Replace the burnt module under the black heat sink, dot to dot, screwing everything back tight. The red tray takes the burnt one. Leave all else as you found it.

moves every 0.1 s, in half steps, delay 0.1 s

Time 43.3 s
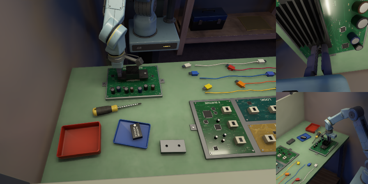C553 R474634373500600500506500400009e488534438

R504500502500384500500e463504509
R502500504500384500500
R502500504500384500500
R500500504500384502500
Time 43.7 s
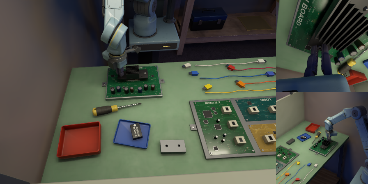C553 R475634374500600500581500442009e481534440

R500500504500386502500
R498500504500388500500e463508509
R498500504500388500500
R498500504500390500500
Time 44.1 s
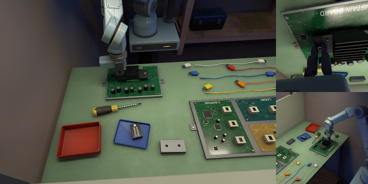C553 R475634375501600500597499523009e474536441

R496500504500388500500
R496500504500390500500
R496500502500388500500e462514507
R496500500500392500500
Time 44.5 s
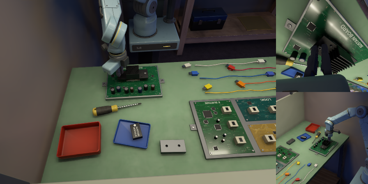C553 R475634375500600500547500588009e467538443

R496500500500394500500
R496500500500394500500
R496500500500394500500
R496500498500396500500e458526504
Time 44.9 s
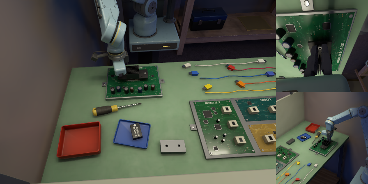C553 R474633376500600500469500595009e460541444

R498500498502402500500e442540503
R498498498502422500500
R498498498500448500500e472524500
R500500498500472500500
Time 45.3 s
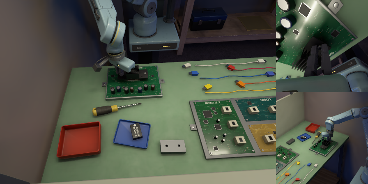C553 R473633375500600500417500556009e451547445

hold
R500500500
hold
hold
R500502500
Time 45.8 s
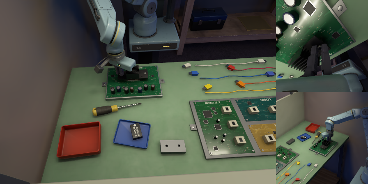C553 R473633375500600500413500550009e448549445

R500506500
hold
R500502500500500500510
R500502500500500500506
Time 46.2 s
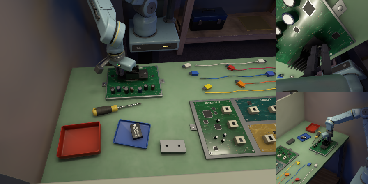C553 R473634375500600500413500550009e448549445

hold
hold
R500500500500506500500
R498500502500522500500
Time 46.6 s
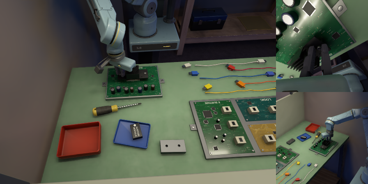C553 R473634375500600500414500551015e448549445

R498500504498542500500
R501500506496568502500e534468503
R503498506497584506500
R506498503495592508500e564458494
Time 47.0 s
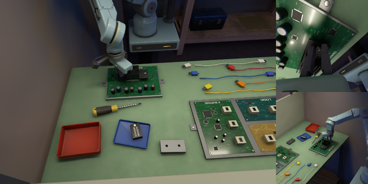C553 R473634376498600499440500580015e452546445

R504500502495594510500
R506498499497596516500
R504498500500596518500
R506498499504600520500
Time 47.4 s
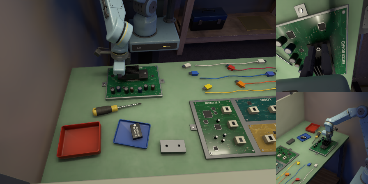C553 R474634376488599502507499600015e465539443

R504498502508598521500
R504500500514596521500
R506500499520598520500e527532447
R506500497526600518500
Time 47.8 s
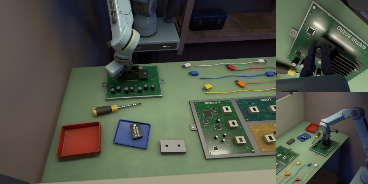C553 R475633376481596522573499568015e476540435

R504500498527594516500
R502498498525576510500
R500498498518552504485
R498500498510526501500
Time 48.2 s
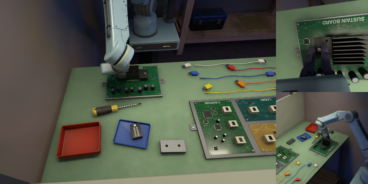C553 R475633376494588548599500512015e479549424

hold
hold
hold
hold
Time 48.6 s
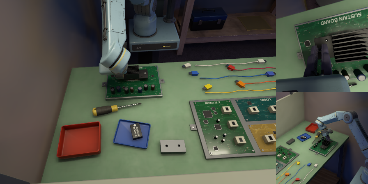C553 R475633376498586550600500505009e478551422

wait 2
R500498500
R502494500498500500500
R502484500496508502500
R502474498493520507500
R503464492483540518500
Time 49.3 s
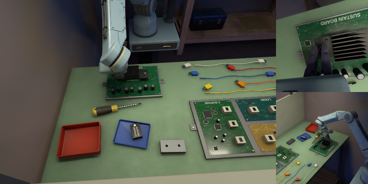C553 R475632376498587549600501503009e479550423

R509458483478558524500e511466529
R525466460474570524500
R534482435472578523500
R547492414472582519500
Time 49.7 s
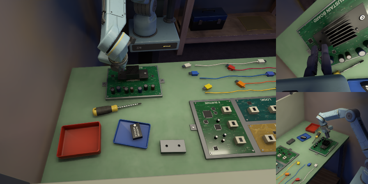C553 R478624371501593536592513462009e481544428

R550498405473584514500
R552502401475584510500
R553504399475588508500
R552504401474588502500
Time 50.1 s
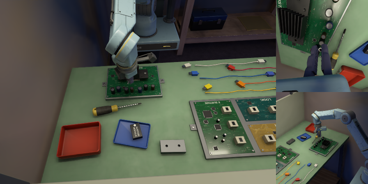C553 R488623351505599515550510414009e490548422

R551506399474588498500
R549512399475586492500e533546463
R550516401477584488500e529552463
R546520404476586482500e531556463
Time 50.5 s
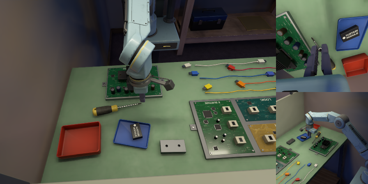C553 R499624329508599492486493401009e498557413

R548522403476586478500e535560465
R548522405478584474500e533570463
R546522408479580470500
R539526422479572468500
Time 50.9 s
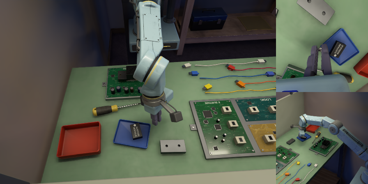C553 R510628308510595470428486432009e506571405

R529528441481564472500
R515522465488546479500
R506518481493526487500
R500510496
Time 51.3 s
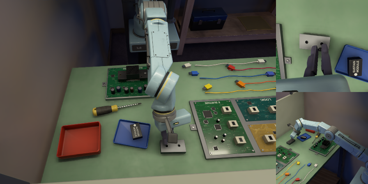C553 R516633295511588453404497473009e511582401

hold
R498500500500500500500
R498502500
hold
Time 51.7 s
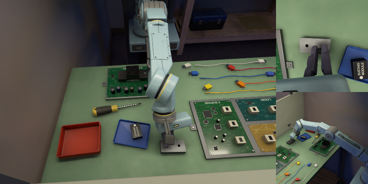C553 R516634295511587451403499477009e511582401

R500502500
R498504498
R498510496
R496512496
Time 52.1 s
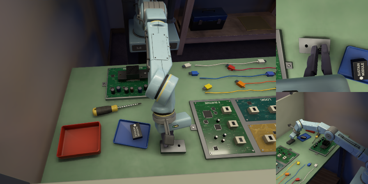C553 R516635294511587451403499477009e511582401

R498514498
R500512500
R500510500
R500506500
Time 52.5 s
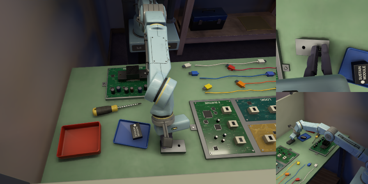C553 R516638294511587451403499477009e510584400

hold
hold
R500502500500500500510
R500502500500500500506
hold
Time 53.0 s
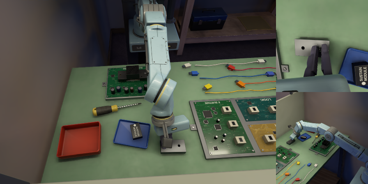C553 R515639294511587451403499477010e510584400

hold
R500500500
R498498500
R496494498
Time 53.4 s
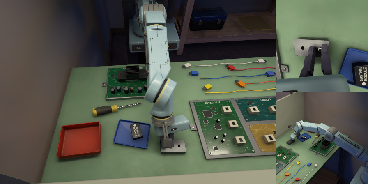C553 R515639294511587451403499477015e510584400

R498490498
R498486502
R499480508
R494476523504502500500
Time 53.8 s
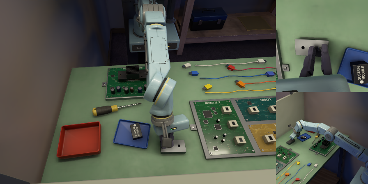C553 R515637294511587451403499477015e510583400

R490480547508504501500
R486480569510504501500
R486476588512504501500
R482478594514504501500
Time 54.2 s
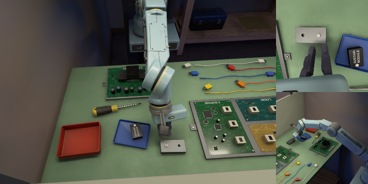C553 R513632304509589455402500479015e510568406

R479476606516504501500
R476476613518504502500
R476478619518506502500e492420569
R478484618518506502500e490428567
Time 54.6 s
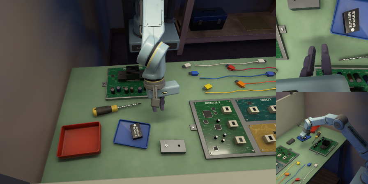C553 R509627326507593465402501482015e509548420

R476490619518506502500
R474494621518506502500
R476498617518506502500
R478500614518506502500
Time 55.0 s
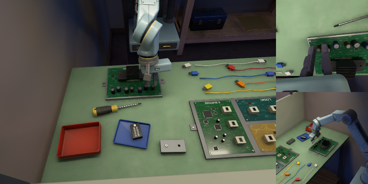C553 R504624352505597477401502487015e508533435

R480506596518506502500
R486514571518506502500
R492530541518506504500
R495538516516504505500
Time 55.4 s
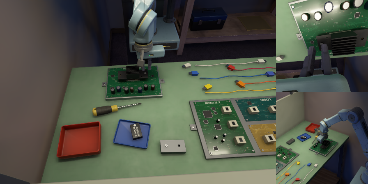C553 R500625373502599489400502491015e508527445

R498538502514504503500
R500530500510504501500
R500520500506502501500
R500512500
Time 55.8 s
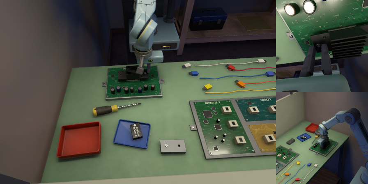C553 R500633376500600499400500495015e510530439

hold
hold
hold
R502500500
R504500500500496500485
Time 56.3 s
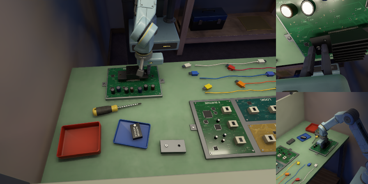C553 R500634376500600501400500495015e510531438

R504500498500478500500e486500501
R502500498500454500500
R502500496500422500500
R502500496500396500500
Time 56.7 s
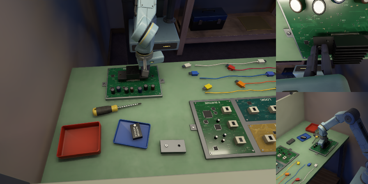C553 R501635375500600501404500471009e508531438

R504500496500384500500
R504500498500382500500
R504502498500384500500e462504497
R504502500502384500500
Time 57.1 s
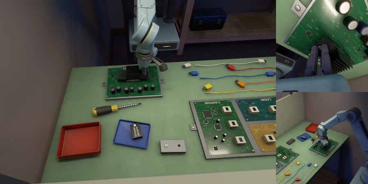C553 R501634375500600500460500408009e502531438

R504502500502384500500
R504502502502384500500
R504502502500382500500e462506499
R504502504500384500500
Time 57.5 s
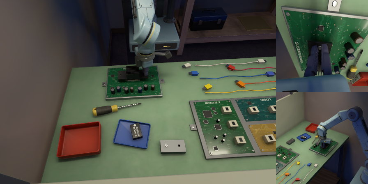C553 R502634374500600500546500411009e494532438

R502502504502382500500
R502502504502382500500
R500502504500386500500
R501502506500388500500e462510501
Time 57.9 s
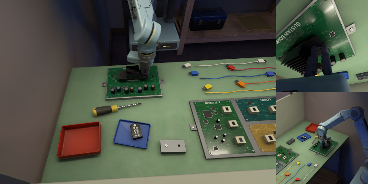C553 R503634375500600501598500479009e486534438

R498502504500388500500
R498502504500390500500
R496502504500390500500
R496502504500394500500
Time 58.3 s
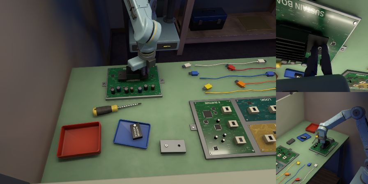C553 R503634376500600500581500559009e479536438

R496502502502394500500e462518497
R496502502502396500500
R496502500502394498500
R496502500500396498500e459524496
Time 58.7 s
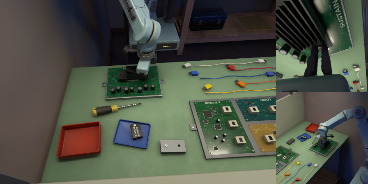C553 R502634377500600500513500599009e472539438

R496502498500398500500
R496502498500398500500e465524493
R496502498502398500500
R498502496502400500500e461536489
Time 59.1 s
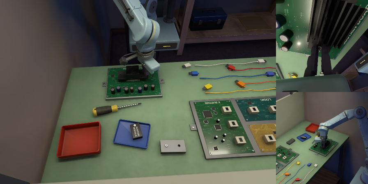C553 R501634377500600500441500581009e464544437

R498504496502396500500e436562484
R498502496502408498500e438566483
R500502496502430498500
R500502498500456498500
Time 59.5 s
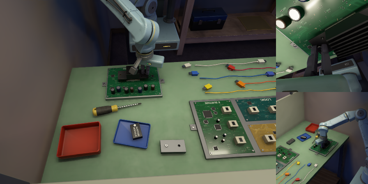C553 R501634376500600501403500522009e453554434

R500502498500480500500
hold
hold
R498502502500522500510e496502500
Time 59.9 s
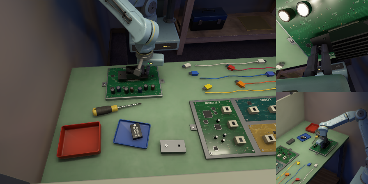C553 R501634376500600500400500508009e452555434

R496502502500548500506
R498502504500574500500e537456513
R503500508500596500500e580420521
R505500508500604500500e596418522
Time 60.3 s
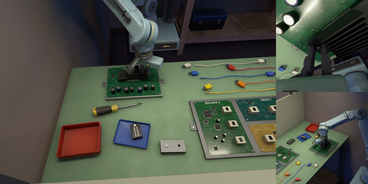C553 R501634376500600501413500549015e455552435

R504498504498606500500e573444514
R504498504498604500500
R504500502500602500500
R506500501500604500500
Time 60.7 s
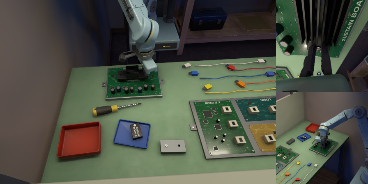C553 R501634377501600500474500596015e471539438

R510500499500606502500
R508498499500608500500
R508500495500608500500
R504500496500610500500
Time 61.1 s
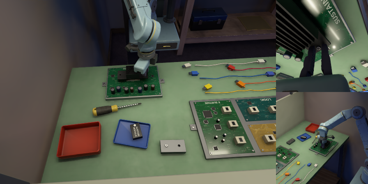C553 R503634377501600500551499586015e479535439

R505500493500610500500e532494499
R503498494500614500500
R503500494500616500500
R501500494500612502500
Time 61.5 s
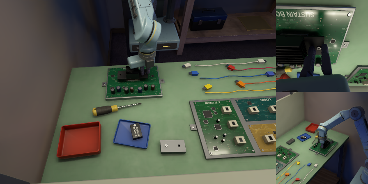C553 R504634376501600500598499518015e486534439

R497500494500612502500
R497500492500614500500
R497500492500614498500e524498496
R495500494500614500500e524498496
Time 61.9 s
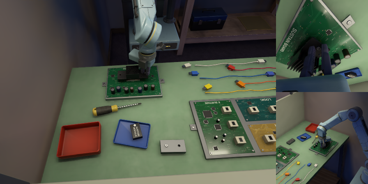C553 R503634374500600500578500437015e495532438

R492500497500612500500
R494500499500612500500
R494500499500612500500
R494500501500616500500
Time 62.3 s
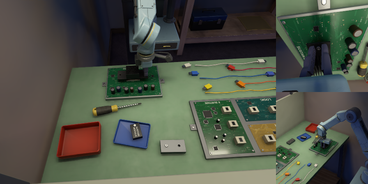C553 R502634374500600500504500400015e501532438

R492500503500616500500
R492502505500616500500
R494502505500612500500e526500502
R497500506500602500500
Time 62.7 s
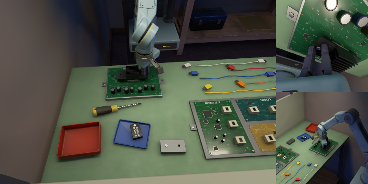C553 R501635374500600500426500433015e508532438

R501500506500578500500
R504500504500542500485
R502500502500496500500
R502500500500452498500
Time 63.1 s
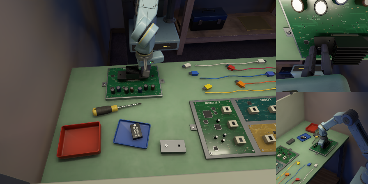C553 R501634375500600501404500473010e513532438

R504500498500416500500
R504500498500392500500
R504500498500384500500
R504500500500384500500
